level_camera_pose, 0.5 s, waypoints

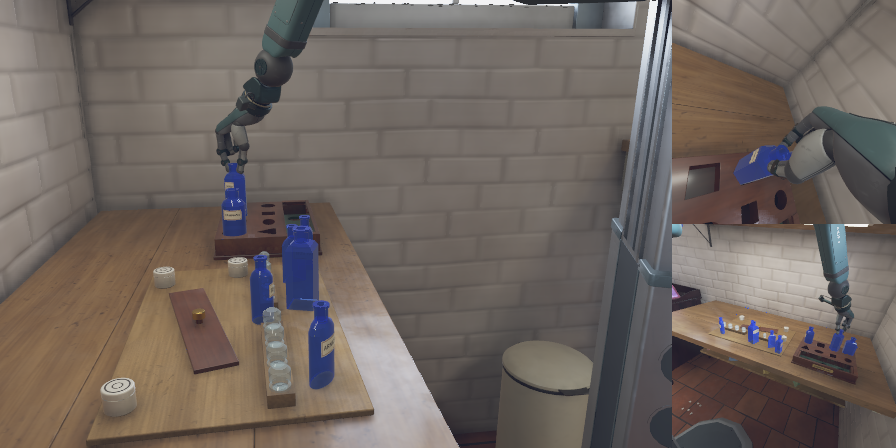R -220 210 1178, 2 100 2, -82 0 58, 8, tips 16 32 124, 16 65 125, 7 45 63. Camera 1159, 0 28 96, 100 0 0
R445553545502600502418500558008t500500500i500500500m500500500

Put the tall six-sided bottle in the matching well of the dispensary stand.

R445556544501600502418500558000t502512497i501488497
